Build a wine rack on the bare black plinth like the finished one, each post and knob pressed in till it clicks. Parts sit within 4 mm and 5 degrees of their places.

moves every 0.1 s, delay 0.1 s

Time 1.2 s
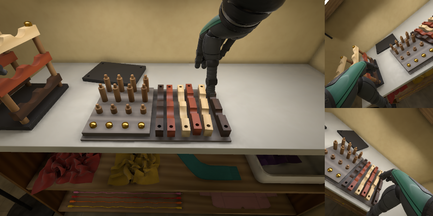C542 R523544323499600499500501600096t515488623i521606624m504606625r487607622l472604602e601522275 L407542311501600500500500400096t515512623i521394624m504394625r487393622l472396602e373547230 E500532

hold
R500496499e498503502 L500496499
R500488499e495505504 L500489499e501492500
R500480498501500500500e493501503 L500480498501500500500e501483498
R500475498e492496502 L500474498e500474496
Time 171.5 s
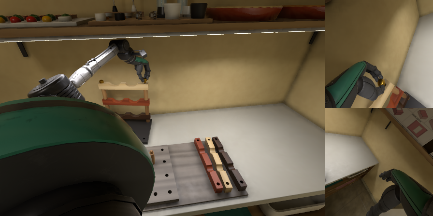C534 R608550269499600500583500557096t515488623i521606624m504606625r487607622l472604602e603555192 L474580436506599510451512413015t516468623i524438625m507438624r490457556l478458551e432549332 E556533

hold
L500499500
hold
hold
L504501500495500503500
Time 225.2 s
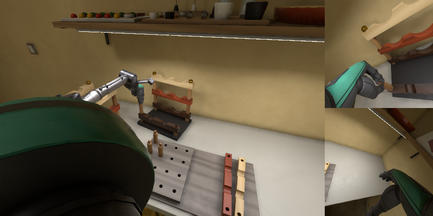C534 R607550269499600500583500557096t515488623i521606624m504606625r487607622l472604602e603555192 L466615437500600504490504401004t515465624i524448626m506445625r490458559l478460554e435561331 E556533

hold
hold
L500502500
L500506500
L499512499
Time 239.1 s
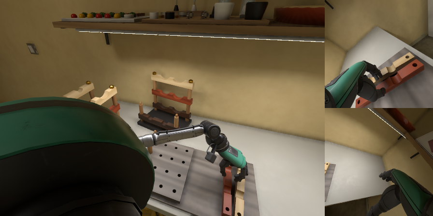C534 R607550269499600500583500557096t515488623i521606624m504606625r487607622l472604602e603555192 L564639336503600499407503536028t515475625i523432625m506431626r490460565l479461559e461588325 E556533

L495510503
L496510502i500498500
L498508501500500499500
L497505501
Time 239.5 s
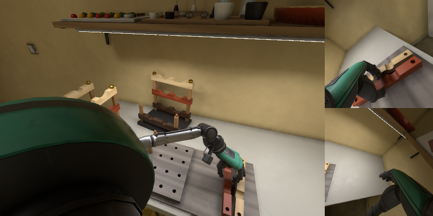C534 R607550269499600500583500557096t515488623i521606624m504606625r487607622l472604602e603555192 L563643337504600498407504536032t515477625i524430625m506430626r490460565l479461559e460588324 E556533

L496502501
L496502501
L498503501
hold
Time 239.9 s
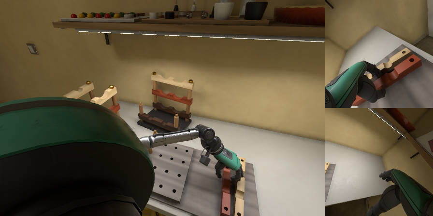C534 R607550269499600500583500556096t515488623i521606624m504606625r487607622l472604602e603555192 L561645337504600498407505536033t515477625i524429625m506429626r490460565l479461559e458588324 E556533

L500501500
hold
hold
Lt500496500i500503500m500504500
Lt500494500i500505500m500506500
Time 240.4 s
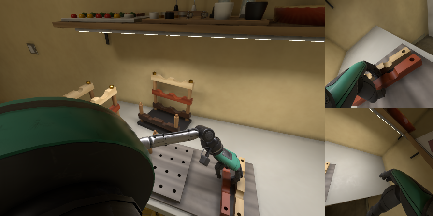C534 R607550269499600500583500557096t515488623i521606624m504606625r487607622l472604602e603555192 L561645337504600498407505536032t515477625i524430625m506429626r490460565l479461559e458589324 E556533

Li500505500m500506500
Lt500495500i500505500m500501499
Lt500499500i500501500m500502499
Lt501492498i500503499m500505498l500500499
Lt502486496i499506498m500508498r500500497l501500497
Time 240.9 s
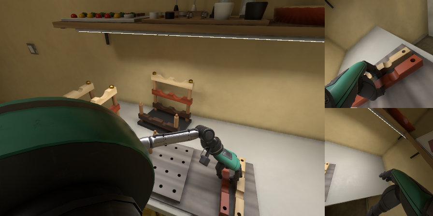C534 R607550269499600500583500557096t515488623i521606624m504606625r487607622l472604602e603555192 L561645337504600498407505536024t515472625i524434626m506434625r490460565l479461559e458589324 E556533

Lt502482495i499508498m499509497
Lt502483495i499508498r500500497l501499497
Lt501483495i499509498m499510497r500500497l501499497
hold
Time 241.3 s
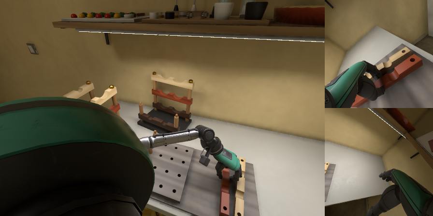C534 R607550269499600500583500557096t515488623i521606624m504606625r487607622l472604602e603555192 L561645337504600498407505536021t515471624i524435625m506435625r491460562l479460555e458589324 E556533

L500498500r500500497l500500498
L500495500
L500489500r500499497l500500498
L500482499
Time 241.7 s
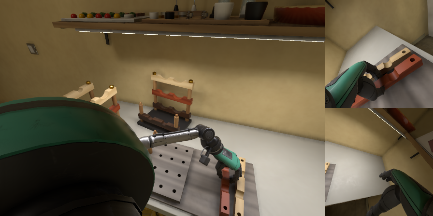C534 R607550269499600500583500557096t515488623i521606624m504606625r487607622l472604602e603555192 L561644337504600498407505535021t515471625i524435626m506435626r491460559l479460553e458588324 E556533

L500476500
L497473504500499500500t501482494r499499499l500499499
L488472514500494501500
L480471524500488500500
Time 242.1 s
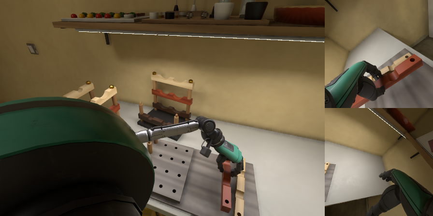C534 R607550269499600500583500557096t515488623i521606624m504606625r487607622l472604602e603555192 L559632340504600499405504532021t515471624i524435626m506435626r490459557l479459552e455584327 E556533

L475470530500485500500r500499499l500499499
L473470532500485500500
L473470532500485500500
L473470532500485501500
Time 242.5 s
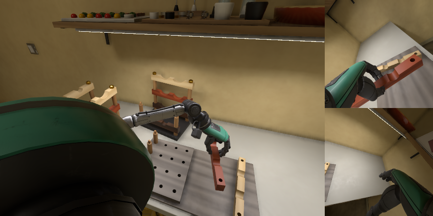C534 R607550269499600500582500557096t515488623i521606624m504606625r487607622l472604602e603555192 L549621352505600500401505512021t515471624i524435626m506435626r490458556l478458551e446576329 E556533

L473470532499485501500
L473471532500484501500
L473473534500484501500
L472476535500484500500
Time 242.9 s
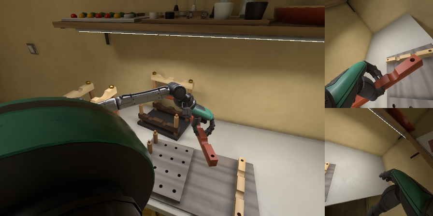C534 R607550269499600500582500557096t515488623i521606624m504606625r487607622l472604602e603555192 L535607369504600500401504485021t515471624i524435626m506435626r490458556l478458551e434561331 E556533

L471481535500483500500
L470487535500482501500
L470493536501481501500
L471497536501482501500
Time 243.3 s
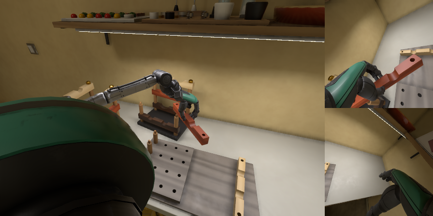C534 R607550269499600500583500557096t515488623i521606624m504606625r487607622l472604602e603555192 L523601384504600501409504459021t515471624i524435626m506435626r490458556l478458551e430562327 E556533

L472500536500482501500e497502497
L472501535500482501500e498499499
L471500535501482501500e498498499
L471500535501482500500e500498501
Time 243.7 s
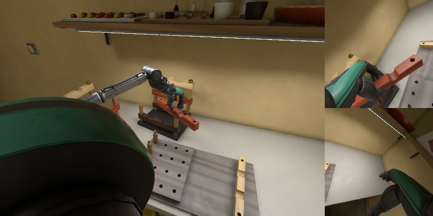C534 R607550269499600500582500557096t515488623i521606624m504606625r487607622l472604602e603555192 L510601400503600502423503436021t515471624i524435626m506435626r490458556l478458551e429562326 E556533

L471501536500482500500e501496502
L471502536500483501500e503493505
L472503535501486501500e504492506
L474506532501489500500e504491506
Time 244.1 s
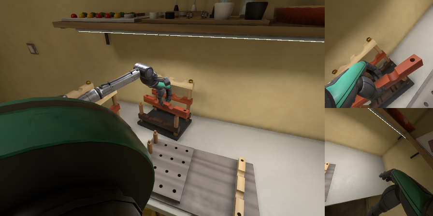C534 R607550269499600500583500556096t515488623i521606624m504606625r487607622l472604602e603555192 L498602413502600502439503420021t515471624i524435626m506435626r490458556l478458551e429561328 E556533

L482508522500493500500e505495505
L490509513e504497503
L496506505501499500500e501499501
hold
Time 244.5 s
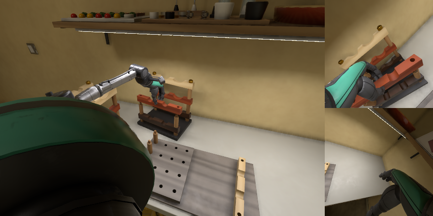C534 R607550269499600500583500557096t515488623i521606624m504606625r487607622l472604602e603555192 L491605422502600503447503415021t515471624i524435626m506435626r490458556l478458551e431558330 E556533

hold
hold
hold
L498501499502500500500
L496502499503500499500
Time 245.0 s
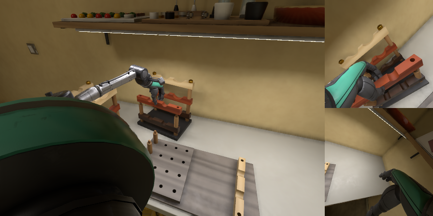C534 R607550269499600500583500557096t515488623i521606624m504606625r487607622l472604602e603555192 L491606422502600504447504415021t515471624i524435626m506435626r490458556l478458551e431559329 E556533

L497503499
L499503499
L500504499
L500505500
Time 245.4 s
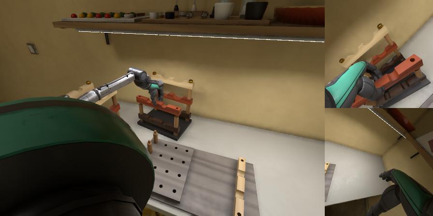C534 R607550269499600500583500556096t515488623i521606624m504606625r487607622l472604602e603555192 L490607422503600506447506415021t515471624i524435626m506435626r490458556l478458551e430561328 E556533

L500506500
L500507500
L500507500
L500506500
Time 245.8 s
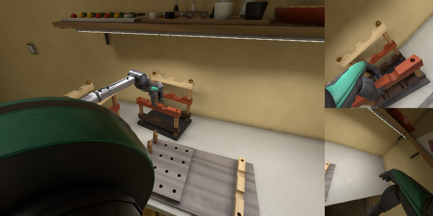C534 R607550269499600500583500556096t515488623i521606624m504606625r487607622l472604602e603555192 L490610422503600506447506415021t515471624i524435626m506435626r490458556l478458551e430561328 E556533

hold
hold
hold
hold
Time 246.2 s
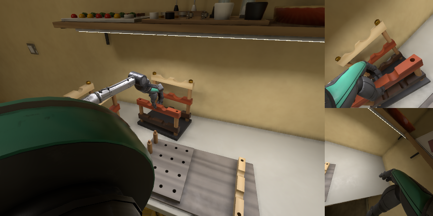C534 R607550269499600500583500557096t515488623i521606624m504606625r487607622l472604602e603555192 L490611422503600506447507416021t515471624i524435626m506435626r490458556l478458551e430562328 E556533

Lt500491498i499505499m500504499
L500500500t500501500i500501500m500501500
L500491500i500499500m500499500
L500483497t500501500i500498500m500498500
L498482482500501500500t500501500i500497500m500497500
L495489466t500504500i500495500m500495500r500501502l500501502
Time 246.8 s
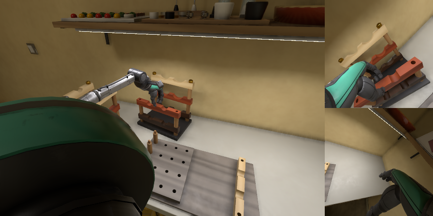C534 R607550269499600500583501557096t515488623i521606624m504606625r487607622l472604602e603555192 L490606419503600506446506416025t514473624i524433626m506433626r490458556l478458551e428563326 E556533

L491499458500501501500i500497500m500496499r500501504l500501503
L491507455499502501500l501503504e480523468
L491514454r500501506l501501505e481520466
L492519455499502501500
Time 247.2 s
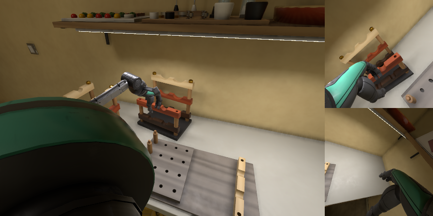C534 R607550269499600500583500557096t515488623i521606624m504606625r487607622l472604602e603555192 L487609400502600505445506417032t514477624i524430626m506429625r490459561l479461555e420573312 E556533

L493521456t501500500r500500504l500500503
L493521456498502500500r500500502
L494518459m500501500r500500502l500500502
L495516465498501500500
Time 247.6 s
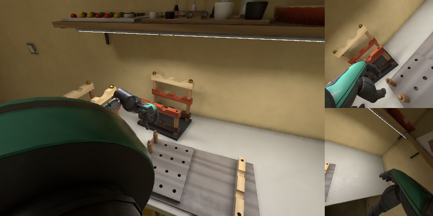C534 R607550269499600500582500557096t515488623i521606624m504606625r487607622l472604602e603555192 L484616383502600504443505418032t515477624i524430626m506429625r490460565l479461558e415579299 E556533

L497514476
L498512486499501501500
L499507494
hold
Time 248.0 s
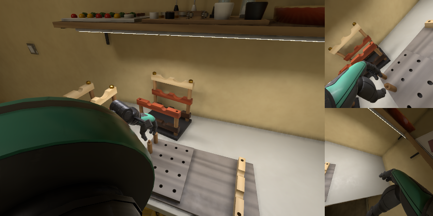C534 R607550269499600500582500557096t515488623i521606624m504606625r487607622l472604602e603555192 L483622373502600503442503419032t515477624i524430626m506430625r490460566l479461559e413582289 E556533

L500500500
L500500500
L500501500t500497500i500504500m500502500
L499507499500500499500t500495500i500506500m500505500
L498513499t500495500i500506500
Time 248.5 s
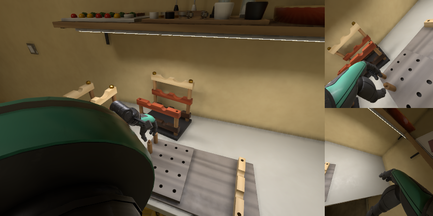C534 R607550269499600500583500557096t515488623i521606624m504606625r487607622l472604602e603555192 L483623373502600503442503419031t515476624i524431626m506430625r490460566l479461559e413582289 E556533

L499515499t500495500i500506500m500505500
L500513500t500496500i500506500m500505500
L500508500t500496500i500507500m500505500
L500503500t500496500i500507500m500505500
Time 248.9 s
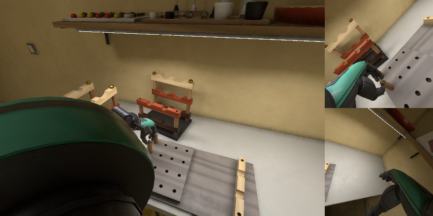C534 R607550269499600500583500556096t515488623i521606624m504606625r487607622l472604602e603555192 L483628373502600503442504419017t515470624i524439626m506437625r490460566l479461559e413583287 E556533

L500501500t500496500i500507499m500505500
Lt500495500i500507499m500505500
Lt500495500m500505500
Lt500499500i500501500m500501500
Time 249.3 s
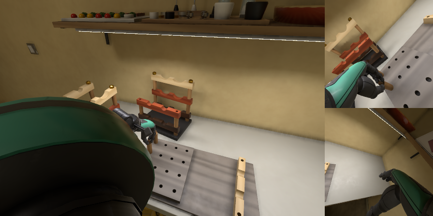C534 R607550269499600500583500556096t515488623i521606624m504606625r487607622l472604602e603555192 L483629373502600503442504419005t516465625i524448625m506443626r490460566l479461559e413583287 E556533

L499498500t500495498i499501499m500502498r500500499l500500499
L500491500t500494498r500500497l500500497e497495503
L500482501t500492498i499503499m500504498
L498475507499499500500t500494498r500500497
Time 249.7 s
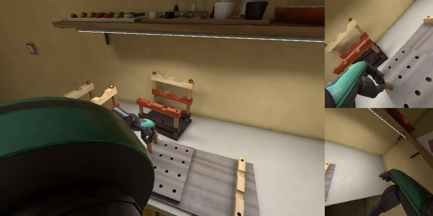C534 R607550269499600500583500556096t515488623i521606624m504606625r487607622l472604602e603555192 L483628373502600503442504419004t516464624i524448625m506443625r490460565l478461558e413582287 E556533

L496470516499498500500i499504499r500500497l501499498
L494467526500496500500l501499498
L492465535500494500500
L490465540500493500500r500499498l500500498
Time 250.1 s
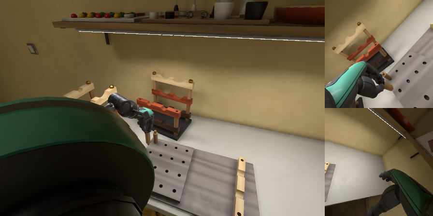C534 R607550269499600500583500557096t515488623i521606624m504606625r487607622l472604602e603555192 L481615380502600502444503417003t515464624i524449625m506444625r490460561l479460555e413580294 E556533

L490467542501492500500
L490469542501491500500
L489469543500491500500e509477532
L489469543500492500500
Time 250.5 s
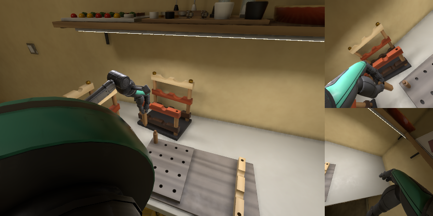C534 R607550269499600500583500557096t515488623i521606624m504606625r487607622l472604602e603555192 L476601398502600503455503411003t515464624i524449625m506444625r490459559l479460553e417574308 E556533

L490469543501492501500
L490471544501491501500
L490474544501492500500
L491484544501493500500
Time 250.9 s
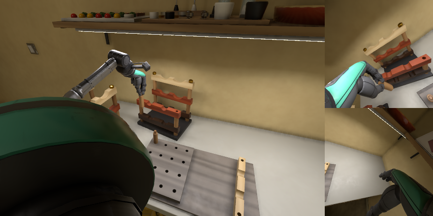C534 R607550269499600500583500557096t515488623i521606624m504606625r487607622l472604602e603555192 L471588417501600502467502406003t515464624i524449625m506444625r490459559l479460553e423562322 E556533

L492496542501494500500
L493504531501495500500
L495507519501497501500
L497506509
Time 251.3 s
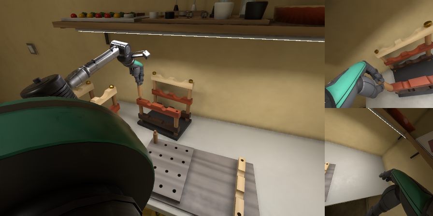C534 R607550269499600500583500556096t515488623i521606624m504606625r487607622l472604602e603555192 L467584434501600503476503403003t515464624i524449625m506444625r490459559l479460553e430547331 E556533

hold
hold
hold
L499502501
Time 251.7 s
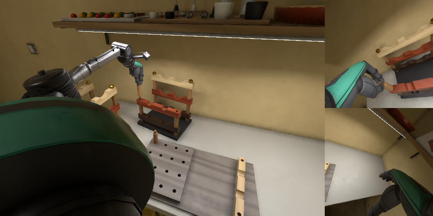C534 R607550269499600500583500556096t515488623i521606624m504606625r487607622l472604602e603555192 L466585437500600503477503403003t515464624i524449625m506444625r490459559l479460553e431545332 E556533

L499503502
L499503501
L499504500
L499505500
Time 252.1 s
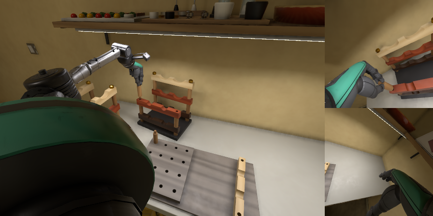C534 R607550269499600500583500556096t515488623i521606624m504606625r487607622l472604602e603555192 L466586437500600504477504403003t515464624i524449625m506444625r490459559l479460553e432544333 E556533

L500506500
L500506499
L500505499
L500503499
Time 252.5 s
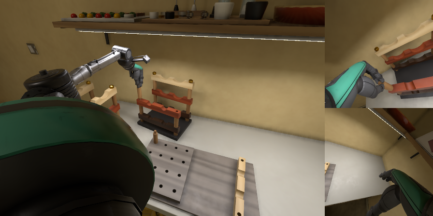C534 R607550269499600500583500557096t515488623i521606624m504606625r487607622l472604602e603555192 L465589437500600504477503403003t515464624i524449625m506444625r490459559l479460553e431545332 E556533

hold
hold
hold
L500502500
L500506500
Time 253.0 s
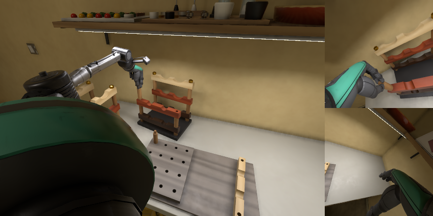C534 R607550269499600500583500557096t515488623i521606624m504606625r487607622l472604602e603555192 L465590437500600504477504403003t515464624i524449625m506444625r490459559l479460553e431545332 E556533

L498512501
L496516501
L495520500499499500500i500501500r499499500
L494522500
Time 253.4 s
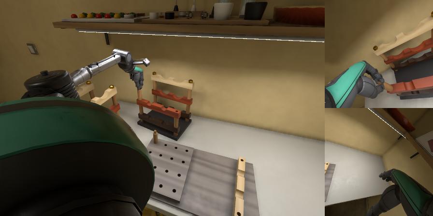C534 R607550269499600500583500557096t515488623i521606624m504606625r487607622l472604602e603555193 L465591438501600505476505403003t515465624i523450625m506444625r490459559l479460553e431545333 E556533

L494524501
L494525501
hold
hold
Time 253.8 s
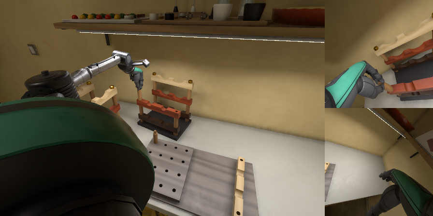C533 R607550270499600501583500557096t515488623i521606624m504606625r487607622l472604602e603555194 L465592439502600507477507403003t515466624i523451625m506445625r490458559l478460553e431545334 E556533

L496516499
L498508499
L499502500
L500497499
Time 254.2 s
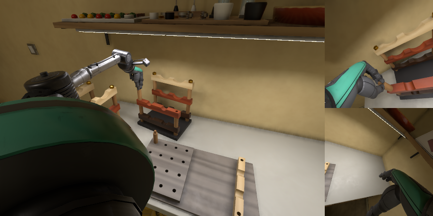C534 R607550269499600500583500557096t515488623i521606624m504606625r487607622l472604602e603555192 L465591438501600505477505403003t515465624i523450625m506445625r490458559l478460553e431546333 E556533

L500496499i500501499
L500496499
hold
hold
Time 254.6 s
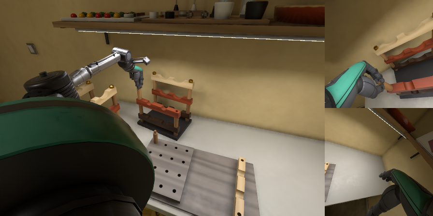C534 R607550269499600500583500556096t515488623i521606624m504606625r487607622l472604602e603555192 L465590437501600504477504403003t516465624i524450625m506444625r490458559l478460553e431546332 E556533

L500501500t500495499
Lt500498500i500501500m500501500
L500491500t500501500i500499500m500499500
L502481496m500499500
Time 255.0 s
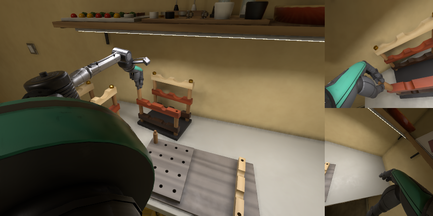C534 R607550269499600500582500557096t515488623i521606624m504606625r487607622l472604602e603555192 L465591437500600503477503403004t516465625i524449625m506444625r490458559l478460553e431546332 E556533

L509482482t500502500i500498500m500498500e490511492
L515492468t500506500i500490500m500494500r500500502l500500502e485525486
L516507462t500511500i500484501m500489500r500500503l500501504e484532482
L517520461t500510500i500484501m500489500r500499503e485531480
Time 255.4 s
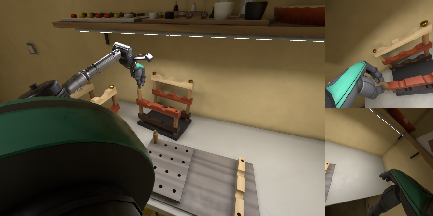C534 R607550269499600500583500556096t515488623i521606624m504606625r487607622l472604602e603555192 L470585428501600504477504403013t516469625i524444625m506440625r490458560l478460554e428551329 E556533

L517530462t499506500m500492500r500500502l501501504e487527480
L518534464r500500502l501500502e489522481
L518536465l501500502
L517536465r500500502l500500501
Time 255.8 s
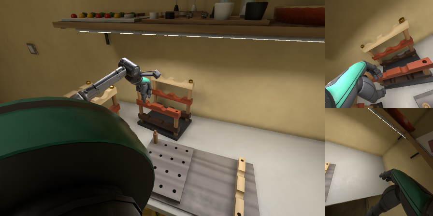C534 R607550269499600500582500557096t515488623i521606624m504606625r487607622l472604602e603555192 L478599412501600504477504403032t515477625i524430626m506430625r490458563l479461559e422563320 E556533

L517534465500500500500r500501501
L517534466r500501501
L516532468r500501501e495510487
L514529472e496508489
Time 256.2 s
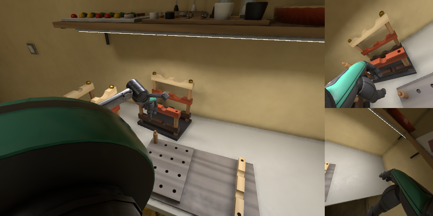C534 R607550269499600500583500557096t515488623i521606624m504606625r487607622l472604602e603555192 L486614397500600504477504403032t515477625i524430626m506430625r490459565l478461559e419571313 E556533

L510523480e498506493
L506516489
L502509495
hold
